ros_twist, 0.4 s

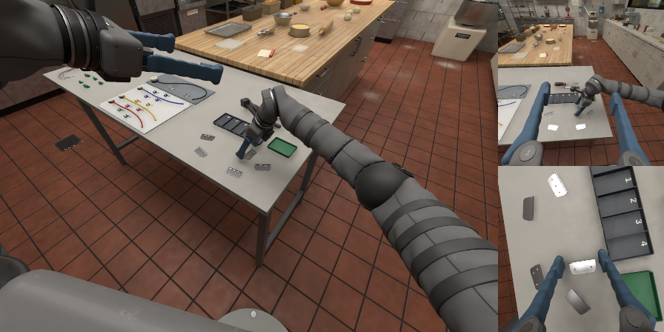R 650 157 27, 16 36 -92, 91 -42 0, 71. L 467 220 412, 83 -40 -39, -48 -86 -14, 124. Camera 96 18 565, 65 16 -75, 23 -97 0

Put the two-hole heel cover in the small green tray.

right_twist: {linear: {x: 0.001, y: -0.001, z: -0.018}, angular: {x: 0.00, y: 0.00, z: -0.02}}
right_gripper: {position: 0.071}
left_twist: {linear: {x: 0.000, y: 0.000, z: 0.000}, angular: {x: 0.00, y: 0.00, z: 0.00}}
left_gripper: {position: 0.124}
